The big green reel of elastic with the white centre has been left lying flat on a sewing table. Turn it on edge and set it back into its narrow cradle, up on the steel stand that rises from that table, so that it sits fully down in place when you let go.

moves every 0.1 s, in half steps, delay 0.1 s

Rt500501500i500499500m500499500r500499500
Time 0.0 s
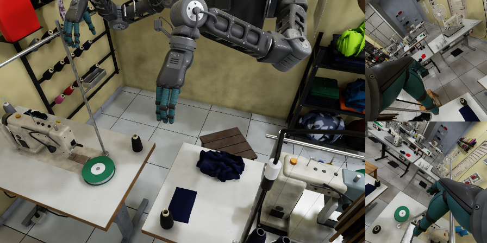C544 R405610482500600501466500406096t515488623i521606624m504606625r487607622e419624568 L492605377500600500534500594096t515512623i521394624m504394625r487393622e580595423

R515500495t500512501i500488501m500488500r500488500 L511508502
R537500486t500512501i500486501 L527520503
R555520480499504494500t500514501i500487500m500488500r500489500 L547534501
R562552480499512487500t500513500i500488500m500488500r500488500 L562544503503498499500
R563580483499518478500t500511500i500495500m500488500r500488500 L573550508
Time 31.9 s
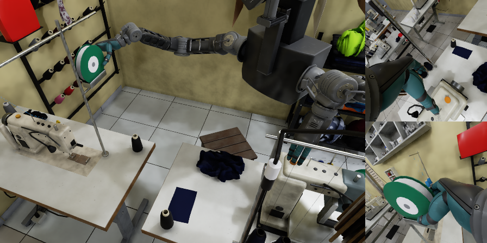C544 R400653510471552420405491529055t515512624i521582625m504581625r487582622e499677591 L594656382521595523563469571096t515512623i521394624m504394625r488393621e689621395

R515492540
R526486564e531492548
R535482579e537516539
R539484581e537534528
R538486571
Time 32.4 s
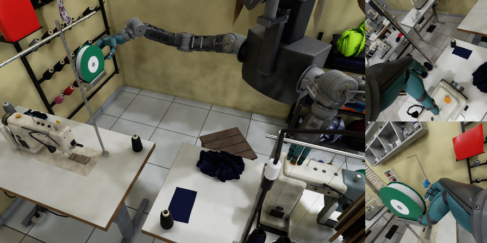C544 R405650523470552420405491529054t515512624i521582625m504582625r487582622e505677601 L594656382520595523563469571096t515512623i521394624m504394625r488393621e689621395

R533488556
R527492540
R514496523
hold
hold
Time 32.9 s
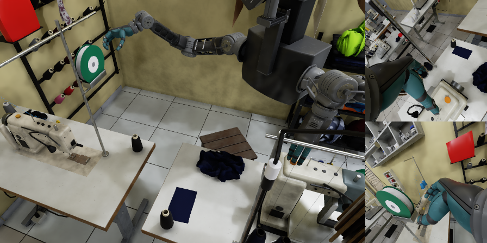C544 R412648536470552420405491529054t515512624i521582625m504582625r487582622e511684603 L594656382521595523563469571096t515512623i521394624m504394625r488393621e689621395

R500500500
hold
hold
hold
hold
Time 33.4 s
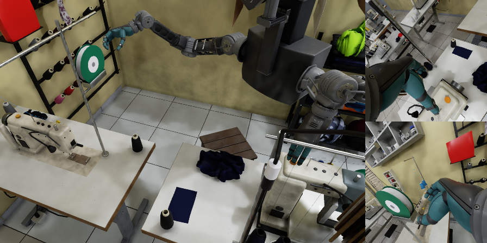C544 R412648537470552420405491529054t515512624i521582625m504582625r487582622e511684603 L594656382521595523563469571096t515512623i521394624m504394625r488393621e689621395

hold
hold
hold
hold
hold
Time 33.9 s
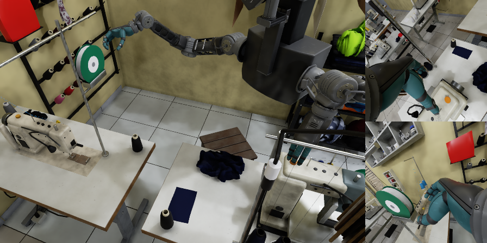C544 R412648537470552420405491529054t515512624i521582625m504582625r487582622e511684603 L594656382521595523563469571096t515512623i521394624m504394625r488393621e689621395

done
